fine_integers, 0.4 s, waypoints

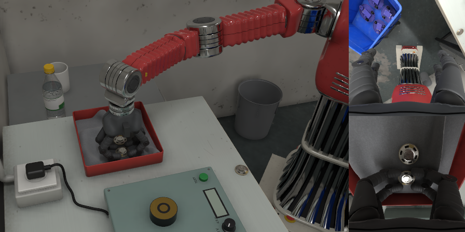R 673 -537 9, 0 0 -100, -71 70 0, 17, tips 18 -18 130, 18 16 130, -18 16 130, -18 -16 130. L 520 55 248, 0 0 -100, 0 -100 0, 126, tips 18 74 147, 18 -74 147, -18 -74 147, -18 74 147. Camera 1306 -129 762, -71 -30 -64, -44 90 6
67278,-53664,877,12135,-28967,-55,1741,1818,-1756,12989,1842,1585,12987,-1842,1551,13002,-1842,-1607,13016,52020,5450,24833,31389,27,-40,12610,1842,7400,14657,1842,-7404,14656,-1842,-7405,14655,-1842,7408,14654

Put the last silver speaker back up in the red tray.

67061,-53040,5764,12248,-28876,-14,4393,1817,-3008,13156,1842,2981,13052,-1842,2956,13069,-1842,-2986,13077,52028,5451,24825,31389,25,-40,12610,1842,7400,14657,1842,-7404,14655,-1842,-7405,14655,-1842,7408,14653
